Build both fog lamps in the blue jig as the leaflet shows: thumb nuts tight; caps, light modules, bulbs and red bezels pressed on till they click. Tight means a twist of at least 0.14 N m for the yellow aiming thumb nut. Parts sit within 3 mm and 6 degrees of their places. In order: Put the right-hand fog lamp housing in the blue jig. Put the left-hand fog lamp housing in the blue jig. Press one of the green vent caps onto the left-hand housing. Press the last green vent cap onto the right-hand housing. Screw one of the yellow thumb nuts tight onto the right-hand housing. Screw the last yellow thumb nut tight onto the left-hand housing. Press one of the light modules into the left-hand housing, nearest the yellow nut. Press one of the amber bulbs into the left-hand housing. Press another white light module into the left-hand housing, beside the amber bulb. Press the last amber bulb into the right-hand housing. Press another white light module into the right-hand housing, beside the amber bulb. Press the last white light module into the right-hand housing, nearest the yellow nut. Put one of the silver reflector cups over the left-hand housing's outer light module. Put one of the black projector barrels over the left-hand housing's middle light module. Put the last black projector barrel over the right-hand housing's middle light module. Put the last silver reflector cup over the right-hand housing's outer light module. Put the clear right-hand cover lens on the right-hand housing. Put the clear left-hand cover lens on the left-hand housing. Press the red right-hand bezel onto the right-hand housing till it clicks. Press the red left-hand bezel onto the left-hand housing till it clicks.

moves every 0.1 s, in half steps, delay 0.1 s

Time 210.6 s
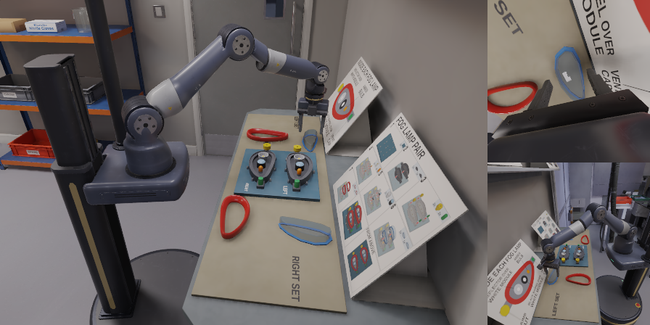C531 R567648548500600500596500472070e495556517

R498516496500502500500
R498522496
R498518498
R498510498
hold
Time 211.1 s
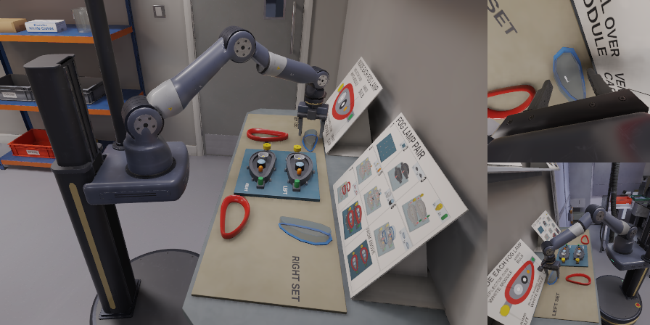C531 R567653548500600500596500472070e496558518

hold
R498498500500500500472
hold
hold
hold
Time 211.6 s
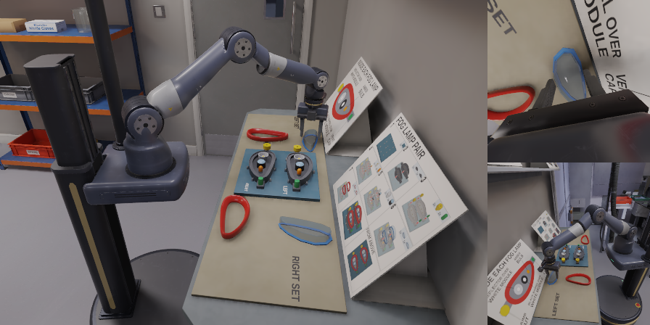C531 R567653548500600500596500472052e496558518

hold
hold
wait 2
R498486498
R496470496
R487444486
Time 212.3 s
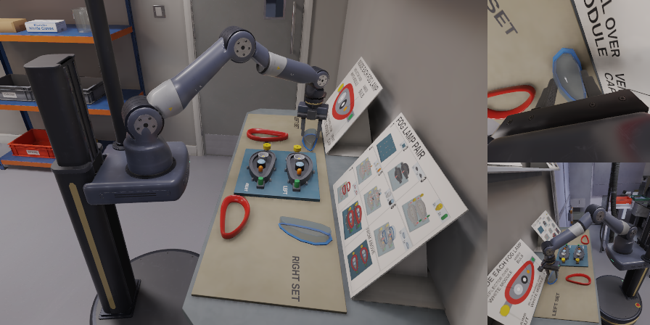C531 R567651548500600500596500472049e496558518

R475428473
R448434446502498502500
R425452421504496504500
R412474407505494505500
R409490403505494505500
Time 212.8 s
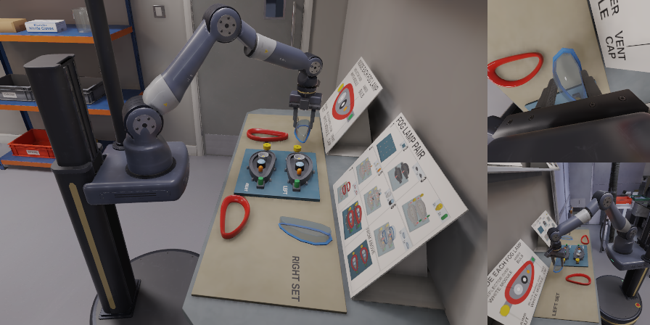C531 R554637534499600502596502474049e486541510

R405496402505494507500
R405498402505494507500
R407500403505494507500
R408500405505494507500
R419500416504496504500
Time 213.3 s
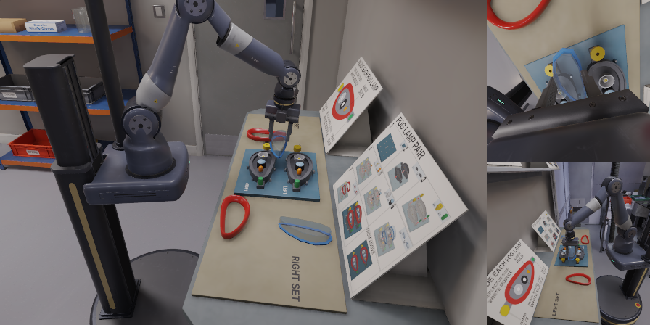C531 R529636508493599508598508479049e470526495

R433502432502496504500
R457510455
R478516477
R491512491
hold
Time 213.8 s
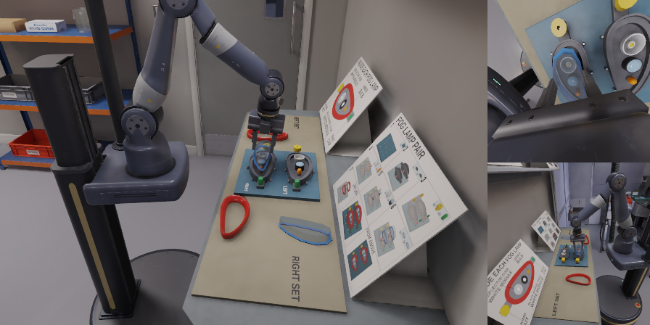C531 R516639495491599509598511482049e461521488

R500498498
hold
hold
hold
R500500500
hold
R500500500
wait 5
R498508500
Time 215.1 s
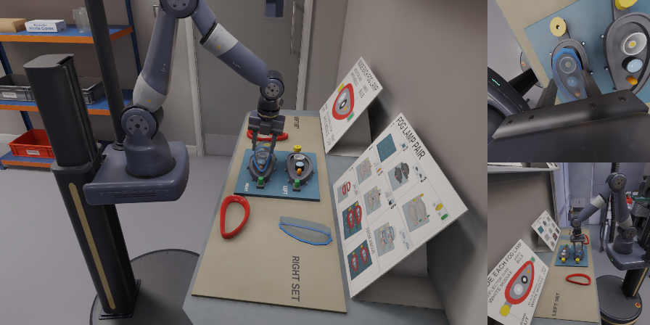C531 R517639495491599509598511482049e462521488

R498516500
R498518500
R498516500
R500512498
R500508496
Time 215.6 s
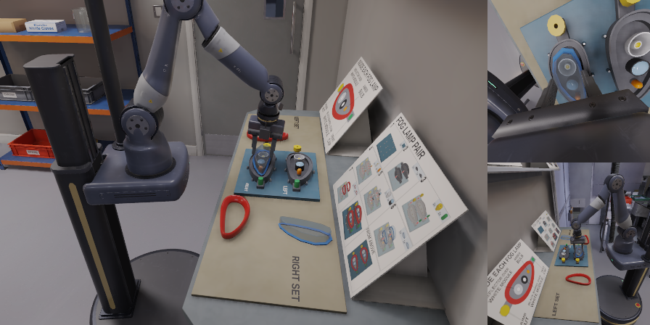C531 R517643495491599509598511482049e464523488

R499504492
R497502492
R500502496494500499500
R502504500488500501500
R502508502489500495500
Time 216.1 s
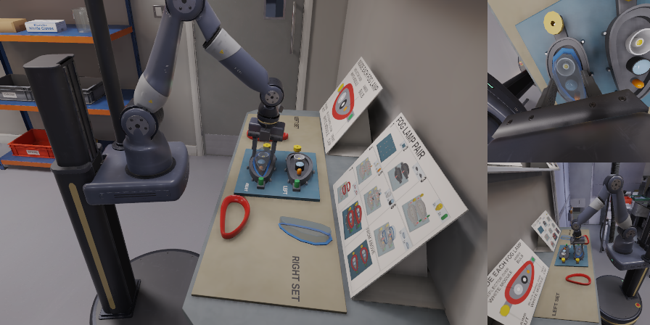C531 R517645494491599506598510481049e466523488

R500508502493500489500
R496508502495502487500
R496506504497502488500
R496504504499500492500
R498500502
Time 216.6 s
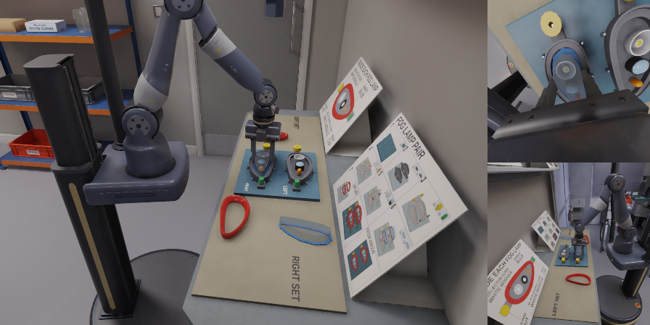C531 R517647495500600501598500480049e464522490

R498500500500500500500
hold
hold
R500500500502500500510
R500500500502500500508
